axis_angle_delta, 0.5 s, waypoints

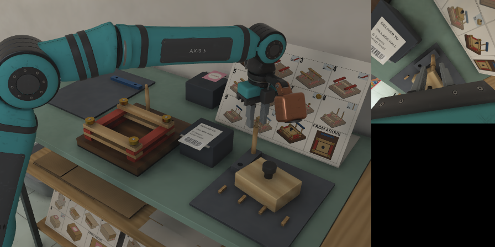R 664 -488 136, 0 0 -100, 81 -59 0, 32. Base. Camera -252 -759 730, 74 40 -54, 47 -88 -1

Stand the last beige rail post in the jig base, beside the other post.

position: -0.1 0.0 -3.4
base: 0.0 0.0 0.0
